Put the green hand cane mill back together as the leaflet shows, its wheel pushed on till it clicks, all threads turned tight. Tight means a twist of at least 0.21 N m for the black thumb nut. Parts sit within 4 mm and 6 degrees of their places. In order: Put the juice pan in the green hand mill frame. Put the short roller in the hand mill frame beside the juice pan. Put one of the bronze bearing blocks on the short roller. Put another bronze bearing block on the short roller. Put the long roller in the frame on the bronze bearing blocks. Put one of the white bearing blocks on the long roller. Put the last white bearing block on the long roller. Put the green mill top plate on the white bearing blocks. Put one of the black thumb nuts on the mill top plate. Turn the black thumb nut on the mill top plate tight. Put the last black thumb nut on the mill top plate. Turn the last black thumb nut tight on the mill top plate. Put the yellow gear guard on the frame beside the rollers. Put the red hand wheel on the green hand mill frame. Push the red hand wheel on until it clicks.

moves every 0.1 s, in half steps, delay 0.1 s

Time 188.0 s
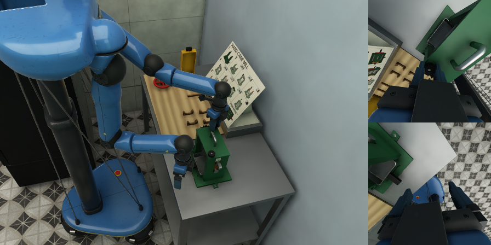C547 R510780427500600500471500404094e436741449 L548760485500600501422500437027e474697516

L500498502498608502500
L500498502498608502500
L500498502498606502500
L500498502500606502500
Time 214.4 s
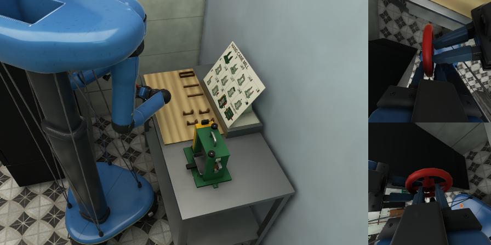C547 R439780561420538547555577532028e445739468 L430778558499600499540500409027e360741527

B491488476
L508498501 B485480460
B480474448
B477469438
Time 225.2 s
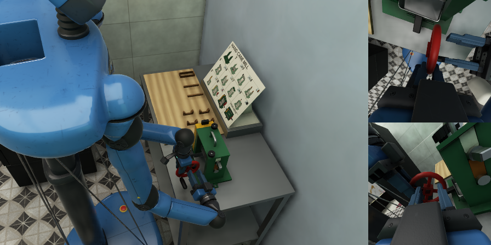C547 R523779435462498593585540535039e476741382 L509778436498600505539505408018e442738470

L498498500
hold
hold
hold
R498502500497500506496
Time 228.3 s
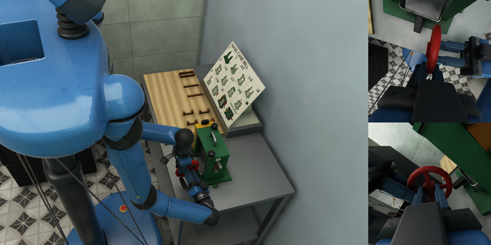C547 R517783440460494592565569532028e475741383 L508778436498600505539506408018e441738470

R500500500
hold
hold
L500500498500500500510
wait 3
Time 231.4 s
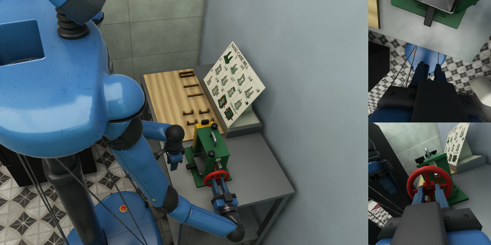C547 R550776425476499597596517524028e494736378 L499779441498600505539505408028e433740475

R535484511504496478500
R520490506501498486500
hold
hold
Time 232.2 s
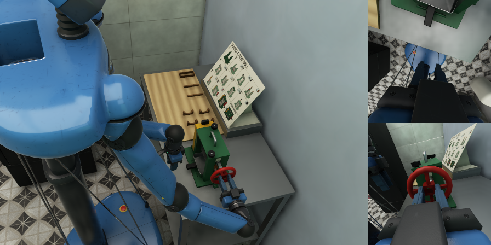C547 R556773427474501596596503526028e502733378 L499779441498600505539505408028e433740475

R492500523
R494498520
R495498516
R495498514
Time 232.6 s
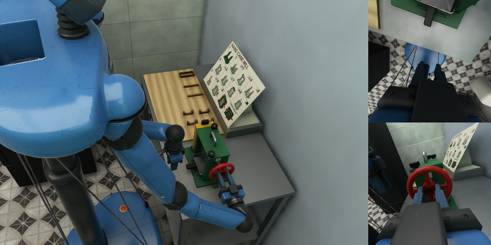C547 R554774432473500596596504527028e502733380 L499779441498600505539505408028e433740475

R495500514
R495500516
R492498519
R492498521
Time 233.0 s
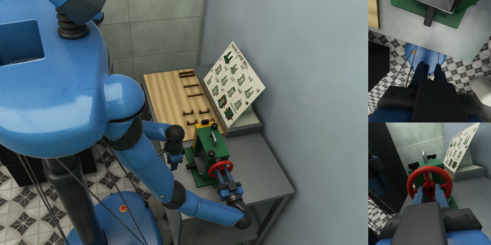C547 R553774435473500596596504527028e500734381 L499779441498600505539506408028e433740475

R494498520
R494498520
R494498518
R492498519
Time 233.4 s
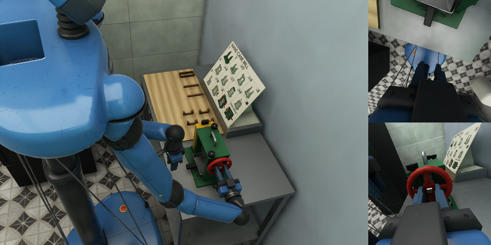C547 R552774438473500596596504527028e498735382 L499779441498600505539506408028e433740475

R492498525
R489498531
hold
R489498529
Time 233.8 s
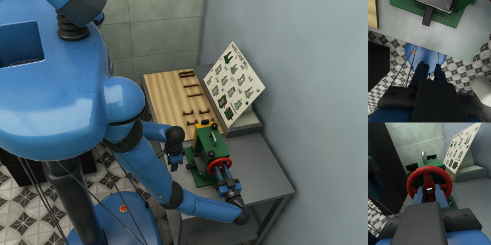C547 R552774439473500596596504527028e498735382 L500779440497600505539506408028e433740475

hold
hold
R492498519
R495498508
R500498496
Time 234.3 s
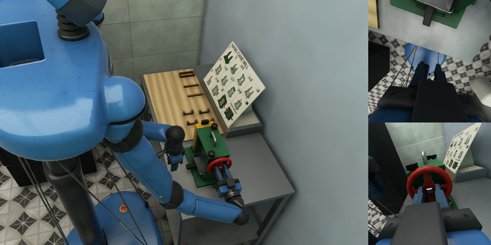C547 R552774439473500596596504527028e498735383 L500779441497600505539506408028e433740475

R501498488
R501498488
hold
hold
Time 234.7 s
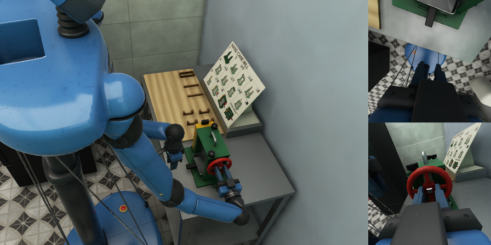C547 R552774438473500596596504527028e499734382 L499779442498600505539505408028e432740475

hold
R500498498 B500500500
hold
hold
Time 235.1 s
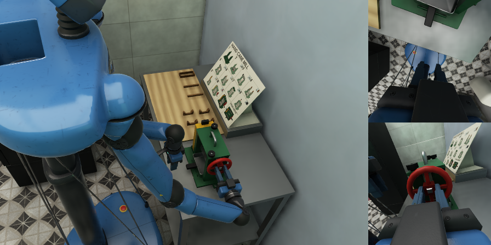C547 R552774438473500596596504527028e499734382 L499779442497600505539505408028e432740475

hold
R500498500
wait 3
R498498500500500500513
hold
hold
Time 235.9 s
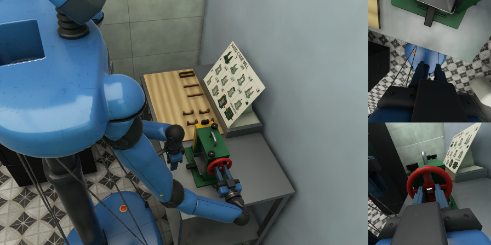C547 R552774438473500596596504527028e499734382 L499779442498600505539505408028e432740475

R500500500
hold
R503500484
R512496459
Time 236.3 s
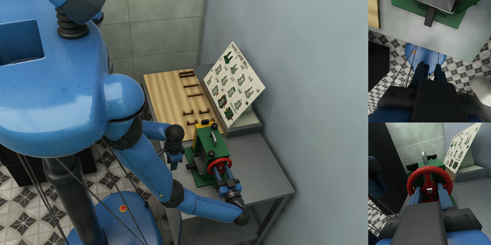C547 R552774438473500596596504527041e499734382 L499779442498600505539505408028e432740475

R517484445500504500500
R517466445500508500500
R515450449500512500500
R516434451500516500500
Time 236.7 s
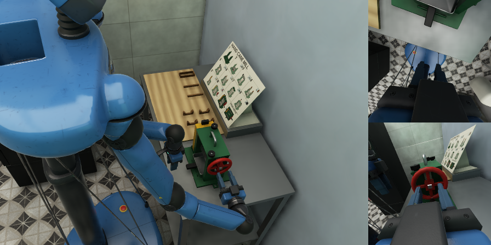C547 R556770428476500597597504524041e498734379 L499779442497600505539505408028e432740475

R514438459500516500500
R511452471500512500500
R508470483502506500500
R505488494502502500500
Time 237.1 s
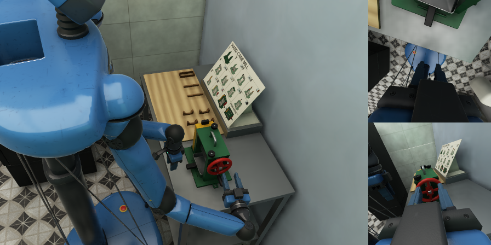C547 R559757419487501599599504513041e491737377 L499779442498600505539505408028e432740475

hold
R500500500
hold
hold
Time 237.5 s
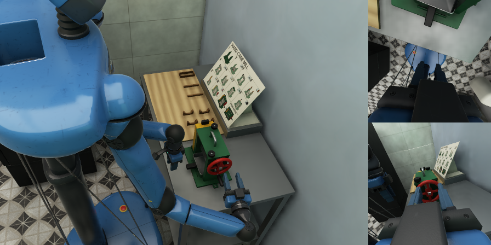C547 R559756418488500599599504512041e491737377 L499779442498600505539505408028e432740475

hold
hold
hold
hold
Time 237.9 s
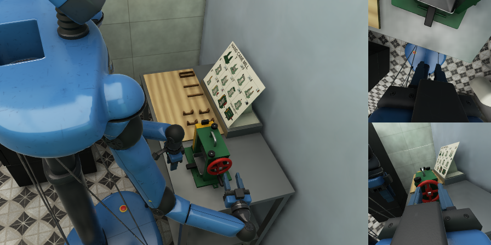C547 R559756418488500599599504512041e491737377 L499779442498600505539505408028e432740475

hold
hold
hold
hold
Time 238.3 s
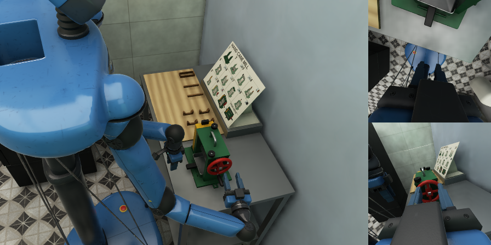C547 R559756418487500599599504512041e491737377 L499779442498600505539505408028e432740475

done
